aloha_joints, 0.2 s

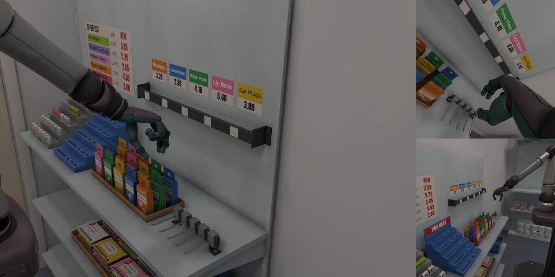R joints 62 6 79 128 -80 31 76, 473 23 240, 14 -29 -95, 99 -1 15, 29, tips 15 25 124, 24 69 125, 6 69 125, -10 41 66, -21 39 59. Torso joints 680. Base. Camera -1 -759 642, 60 71 -37, 77 -64 1
[1.085, 0.110, 1.386, 2.234, -1.391, 0.540, 1.330, 0.30, 0.015, 0.025, 0.124, 0.024, 0.069, 0.125, 0.006, 0.069, 0.125, -0.010, 0.041, 0.066, -0.021, 0.039, 0.059, 0.680, 0.000, 0.000, 0.000]

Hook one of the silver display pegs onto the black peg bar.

[0.931, 0.302, 1.279, 2.235, -1.647, 0.653, 1.515, 0.30, 0.015, 0.025, 0.124, 0.024, 0.068, 0.125, 0.006, 0.069, 0.125, -0.010, 0.040, 0.066, -0.021, 0.039, 0.059, 0.680, 0.000, 0.000, 0.000]
